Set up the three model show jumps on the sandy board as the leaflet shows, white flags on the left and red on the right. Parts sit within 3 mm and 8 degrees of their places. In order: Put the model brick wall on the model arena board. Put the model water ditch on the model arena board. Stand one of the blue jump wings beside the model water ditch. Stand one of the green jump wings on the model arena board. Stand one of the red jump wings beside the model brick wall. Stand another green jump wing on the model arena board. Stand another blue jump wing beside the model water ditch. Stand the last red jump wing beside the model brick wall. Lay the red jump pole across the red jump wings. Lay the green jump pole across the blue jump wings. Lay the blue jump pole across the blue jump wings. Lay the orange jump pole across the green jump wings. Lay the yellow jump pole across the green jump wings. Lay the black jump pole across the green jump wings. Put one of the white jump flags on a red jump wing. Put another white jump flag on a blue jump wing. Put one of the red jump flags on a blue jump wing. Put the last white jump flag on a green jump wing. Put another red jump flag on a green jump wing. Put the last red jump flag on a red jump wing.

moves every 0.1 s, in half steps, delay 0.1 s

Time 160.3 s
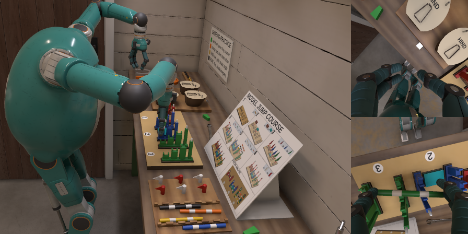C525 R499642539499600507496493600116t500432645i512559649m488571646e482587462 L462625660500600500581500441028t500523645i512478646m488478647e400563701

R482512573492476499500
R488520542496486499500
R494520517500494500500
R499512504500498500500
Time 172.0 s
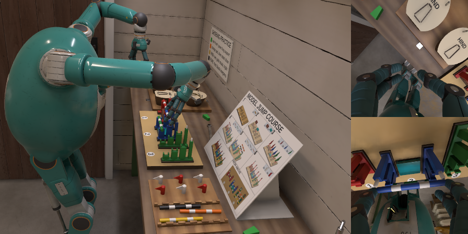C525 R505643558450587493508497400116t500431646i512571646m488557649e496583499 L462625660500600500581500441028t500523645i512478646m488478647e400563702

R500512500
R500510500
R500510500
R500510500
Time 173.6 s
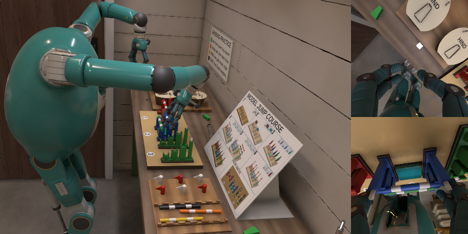C525 R505647558450587493508496400124t500427645i512575645m488561649e496586499 L462625660500600500581500441028t500523645i512478646m488478647e400563702

Ri500498501m500510498
Ri500498501
hold
R500498498
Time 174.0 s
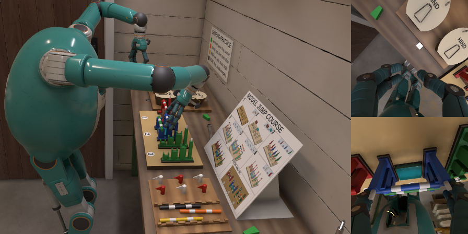C525 R505647558450587493508496400126t500424645i512575646m488573647e496586499 L462625660500600500581500441028t500523645i512478646m488478647e400563702

R499494496m500501500
R499474492
R496456484502498500500
R483464448510488497500
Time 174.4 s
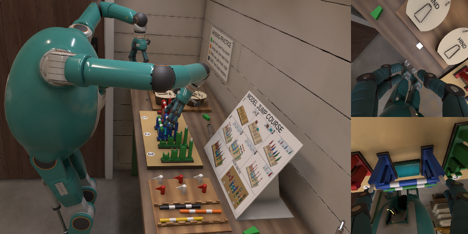C525 R505643557450587493509497400126t500424645i512575646m488574647e496584498 L462625660500600500581500441028t500523645i512478646m488478647e400563702

R471486409517478494500
R466500388521470491500
R466508384523466491500
R474510386523464491500e440488385
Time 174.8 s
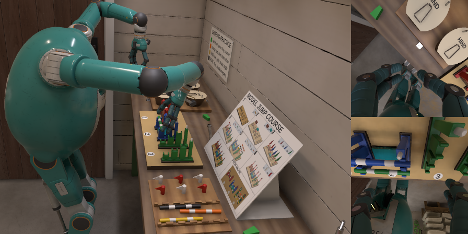C525 R499641537457590496527509404126t500424645i512575646m488574647e490581477 L462625660500600500581500441028t500523645i512478646m488478647e400563702

R484512387523460489500
R496512385522458487500
R506512384522456487500
R515512387522454485500
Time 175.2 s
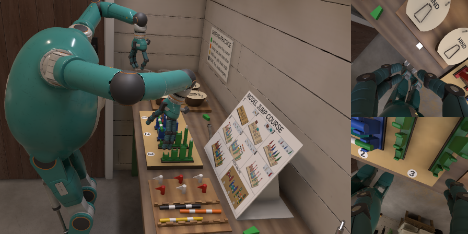C525 R497643512466594501555521419126t500424645i512575646m488574647e475579453 L462625660500600500581500441028t500523645i512478646m488478647e400564702

R521512390522452483500
R529512391520452483500
R536512394518452483500
R544512395516452482500
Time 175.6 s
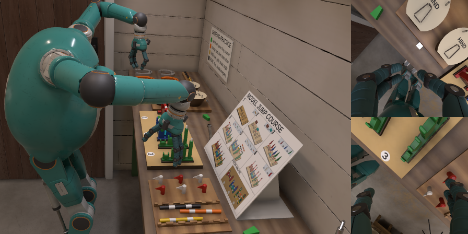C525 R503646488477597507582523448126t500424645i512575646m488574647e459576440 L462625660500600500581500441028t500523645i512478646m488478647e400564702

R553512398515452480500
R559514403513454480500
R566514408512456482500e504506501
R575514411510456483500
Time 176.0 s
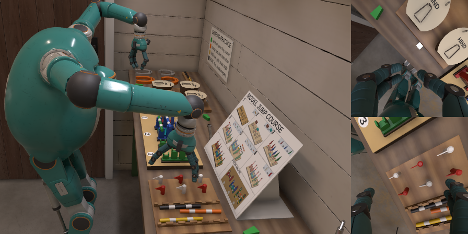C525 R515649466488598512597515481126t500424645i512575646m488574647e452575436 L462625660500600500581500441028t500523645i512478646m488478647e400564702

R579514414507458481500
R570524424506466483500
R560530437504474487500
R541534460503480492500
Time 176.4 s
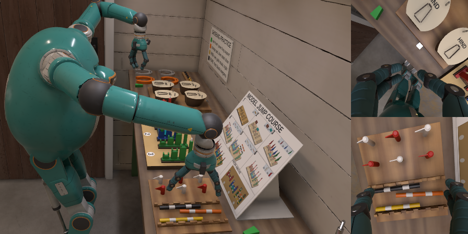C525 R531653448496599517600503509126t500424645i512575646m488574647e458581439 L462625660500600500581500441028t500523645i512478646m488478647e400563702

R522532481501488494500
R507520493
hold
hold
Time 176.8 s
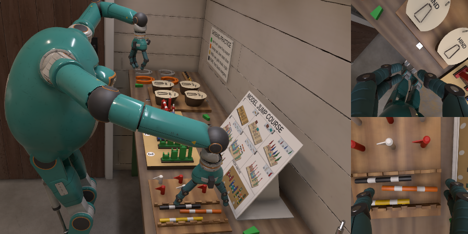C525 R535659444498598518599499517126t500424645i512575646m488574647e463586442 L462625660500600500581500441028t500523645i512478646m488478647e400563702

hold
R500516500500498500500
R500530500
R500532500
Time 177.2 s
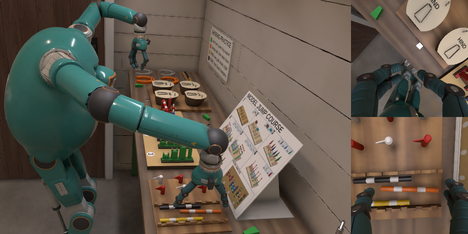C525 R535661444498598518598499518126t500424645i512575646m488574647e463587442 L462625660500600500581500441028t500523645i512478646m488478647e400563701

R500524500
hold
R500504500
R500500500
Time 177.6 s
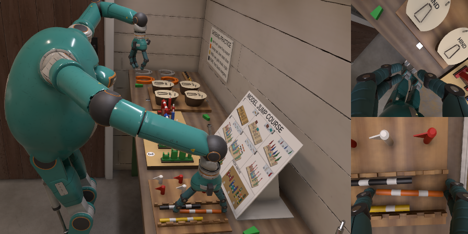C525 R535665444498598518598499518126t500424645i512575646m488574647e464589442 L462625660500600500581500441028t500523645i512478646m488478647e400563702

hold
Rt500505500i500495500m500496500
Rt500510500i500491500m500492500
Rt500504501i500497501m500497501
Rt500506503i500496502m500495502
Rt500510504i500495503m500490504
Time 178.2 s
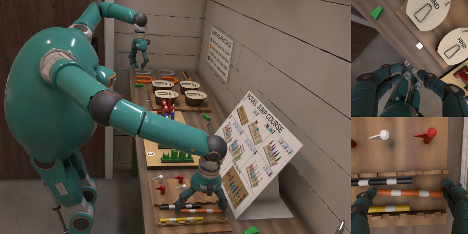C525 R535665444498598518598499518123t500430645i512568647m488571646e464589442 L462625660500600500581500441028t500523645i512478646m488478647e400563702

Rt500510503m500490503
R500496500i500495501m500490503
R498476502500496498500m500489503
R495450509497488496500i500498500m500488503
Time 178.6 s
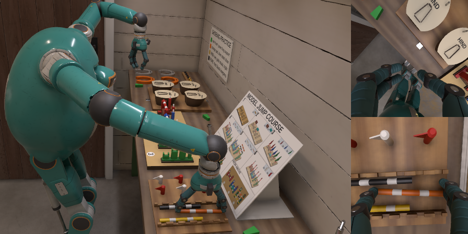C525 R535665444498598518598499518119t500432647i512563650m488572647e464589442 L462625660500600500581500441028t500523645i512478646m488478647e400563702

R480434529497472494500m500487503
R461432554497458494500i500499500e459444477
R450450576495448493500
R446470588495440493500t500509502i500498500m500487503
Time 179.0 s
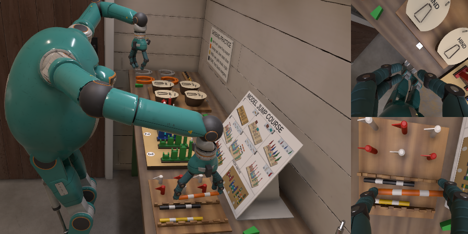C525 R531652450499599515593495537118t500431647i512561650m488571647e458580438 L462625660500600500581500441028t500523645i512478646m488478647e400563702

R448480594495436495500
R457480599495436495500
R466480602495434495500
R474480601495432495500t500510501m500485503
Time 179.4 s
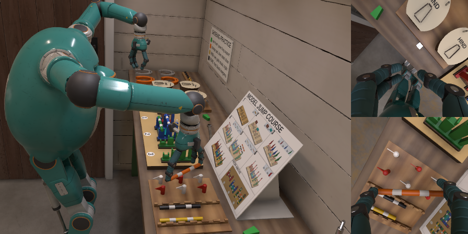C525 R520646470499600509565493575117t500431647i512559650m488571646e452575436 L462625660500600500581500441028t500523645i512478646m488478647e400564702

R480482604493434495500
R488482605494436497500e550508529
R499480607496438499500
R507480608496442499500
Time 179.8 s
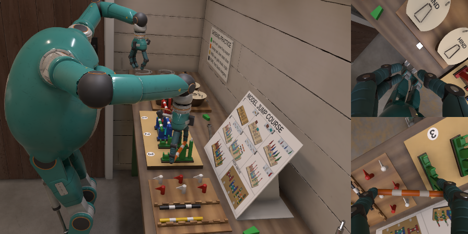C525 R515642493500600504520496598117t500431646i512559650m488571646e460576440 L462625660500600500581500441028t500523645i512478646m488478647e400564702

R512486601496450499500
R514494589496460501500
R512508559498474500500
R506520531500488500500
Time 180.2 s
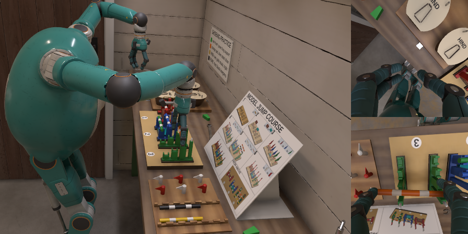C525 R517639515500600500481500598117t500431646i512559650m488571646e475580452 L462625660500600500581500441028t500523645i512478646m488478647e400564702

R502516512500496500500
hold
hold
hold
R498502500
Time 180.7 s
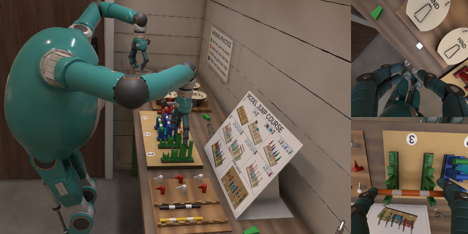C525 R518642519500600500475500597117t500431646i512559650m488571646e478582456 L462625660500600500581500441028t500523645i512478646m488478647e400563702

R498504498500502500500
R498506498
R500508500t500509502m500484504
R500508500
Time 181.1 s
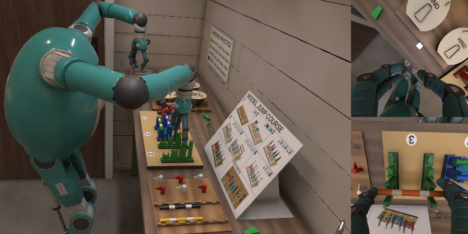C525 R517643519500600500476500597117t500431646i512559650m488571646e478582455 L462625660500600500581500441028t500523645i512478646m488478647e400564702

R500508500
R500510500
R500510500
R500508500
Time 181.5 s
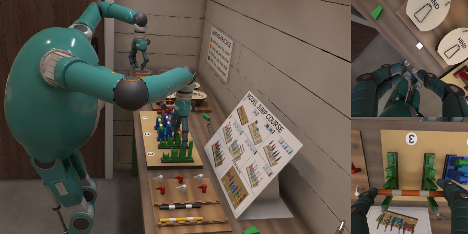C525 R517645519500600500476500597117t500431646i512559650m488571646e478583455 L462625660500600500581500441028t500523645i512478646m488478647e400564702

R500508500
R500510500
R500508500
R500504500
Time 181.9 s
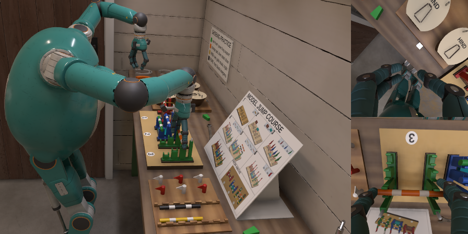C525 R518647519500600499476500597117t500431646i512559650m488571646e478584455 L462625660500600500581500441028t500523645i512478646m488478647e400564702

hold
hold
Rt500505502m500492503
R500502500498500500500t500500501m500500501
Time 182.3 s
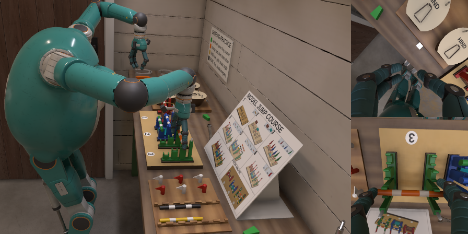C525 R518647519500600500476500597117t500431646i512559650m488571646e478584455 L462625660500600500581500441028t500523645i512478646m488478647e400564702

Rt500499500i500502500m500502500
Rt500497500i500503501m500502500
Rt500496500i500505501m500502500
Rt500495499i500506499
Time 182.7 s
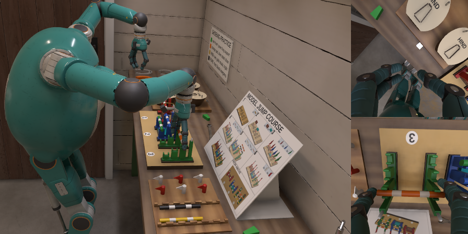C525 R518647519500600499476501597123t500428646i512562650m488574646e478585456 L462625660500600500581500441028t500523645i512478646m488478647e400564702

Rt500497500i500507498
Ri500508498m500499501
Ri500507498
R498498502
